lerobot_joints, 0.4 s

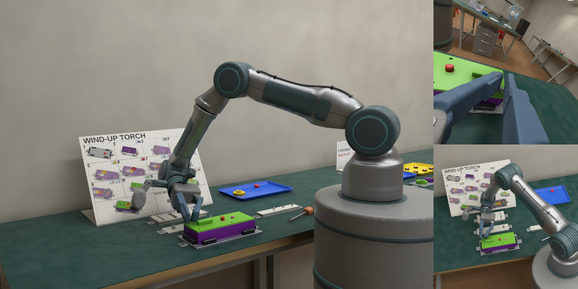R joints -23 65 83 44 95 13, 389 336 868, -87 39 -31, 35 92 17, 8. Torso joints 181. Base. Camera -553 1026 1245, 76 -64 -15, -65 -76 -2
{"j1.pos": -22.7, "j2.pos": 65.1, "j3.pos": 82.5, "j4.pos": 44.1, "j5.pos": 95.0, "j6.pos": 12.8, "grip.pos": 9, "t1.pos": 181.5, "forward.pos": 0.0, "left.pos": 0.0, "turn_left.pos": 0.0}

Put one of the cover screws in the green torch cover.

{"j1.pos": -22.7, "j2.pos": 65.6, "j3.pos": 82.2, "j4.pos": 44.1, "j5.pos": 94.8, "j6.pos": 12.8, "grip.pos": 9, "t1.pos": 181.5, "forward.pos": 0.1, "left.pos": -0.2, "turn_left.pos": 0.0}
